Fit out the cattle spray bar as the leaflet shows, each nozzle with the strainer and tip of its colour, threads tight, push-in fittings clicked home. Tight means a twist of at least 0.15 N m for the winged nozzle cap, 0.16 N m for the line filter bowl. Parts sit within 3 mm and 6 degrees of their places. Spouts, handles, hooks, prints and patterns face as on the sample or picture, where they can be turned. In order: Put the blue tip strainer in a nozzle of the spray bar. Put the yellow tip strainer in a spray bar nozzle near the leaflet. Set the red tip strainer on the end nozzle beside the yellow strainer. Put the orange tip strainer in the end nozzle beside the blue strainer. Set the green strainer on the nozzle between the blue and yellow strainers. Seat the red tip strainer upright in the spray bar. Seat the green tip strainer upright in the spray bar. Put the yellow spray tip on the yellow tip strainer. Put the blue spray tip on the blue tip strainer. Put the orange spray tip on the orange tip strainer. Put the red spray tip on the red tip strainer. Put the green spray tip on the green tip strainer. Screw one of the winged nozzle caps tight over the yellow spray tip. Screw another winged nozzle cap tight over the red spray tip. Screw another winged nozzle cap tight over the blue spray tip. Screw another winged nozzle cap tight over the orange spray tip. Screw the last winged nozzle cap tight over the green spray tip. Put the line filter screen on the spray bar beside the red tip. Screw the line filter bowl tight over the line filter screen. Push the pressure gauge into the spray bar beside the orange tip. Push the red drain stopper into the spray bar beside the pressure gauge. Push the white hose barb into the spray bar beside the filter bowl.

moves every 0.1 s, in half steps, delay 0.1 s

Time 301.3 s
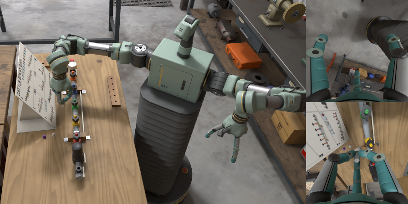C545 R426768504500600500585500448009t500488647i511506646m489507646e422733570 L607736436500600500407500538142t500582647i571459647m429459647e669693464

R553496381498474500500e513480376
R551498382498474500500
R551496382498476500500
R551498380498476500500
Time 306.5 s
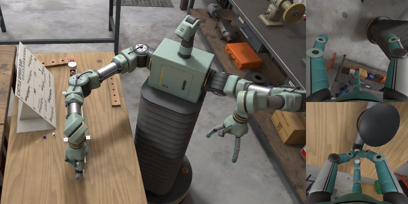C545 R455793434500600498600500503007t500490645i510506645m489507645e447740504 L608736436500600500407500538142t500582647i571459647m429459647e669694464

R499542504t500532475
hold
hold
hold
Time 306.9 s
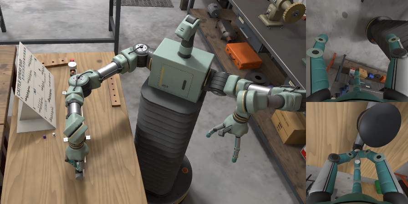C545 R455793434500600498600500503006t500491645i510506644m489507645e447741504 L608736437500600500407500538142t500582647i571459647m429459647e669694464

R499528504
R499516504
R499502504
R499492504
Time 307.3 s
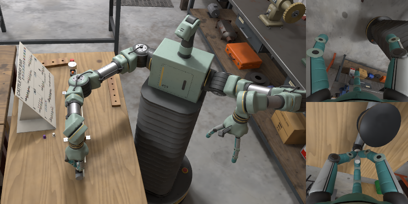C545 R455793434500600499600500503006t500491645i510506644m490507645e447740504 L608736436500600500407500538142t500582647i571459647m429459647e669694464

R499490504 L499496504
hold
hold
hold
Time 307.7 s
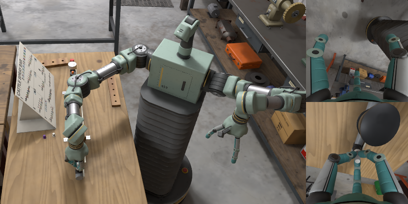C545 R455793434500600500600500503006t500491645i510506645m489507645e447739504 L607736436500600500407500538142t500582647i571459647m429459647e670694465

hold
Rt500525483i469482473m531481473
R499490504t500509495i488493493m512493493
Rt500499500i501500500m499500500
Rt500498500i501501500m499501500
Rt500497499i502501499m498501499
